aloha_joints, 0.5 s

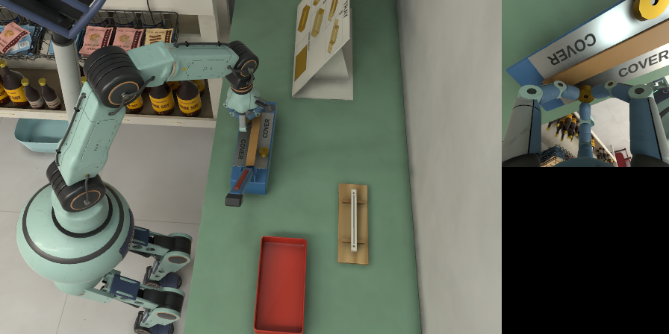R joints -37 13 99 -9 59 -171, 375 272 81, 0 -1 -100, -85 -52 0, 21, tips 0 -18 132, 17 9 132, -15 8 132. Torso joints 144. Base. Camera 512 -677 1334, -7 53 -84, 100 8 -4
[-0.643, 0.232, 1.724, -0.151, 1.033, -2.977, 0.15, 0.000, -0.018, 0.132, 0.017, 0.009, 0.132, -0.015, 0.008, 0.132, 0.144, 0.000, 0.000, 0.000]

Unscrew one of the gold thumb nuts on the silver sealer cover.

[-0.644, 0.231, 1.729, -0.155, 1.027, -2.268, 0.20, 0.000, -0.023, 0.132, 0.020, 0.011, 0.132, -0.018, 0.010, 0.132, 0.144, 0.000, 0.000, 0.000]
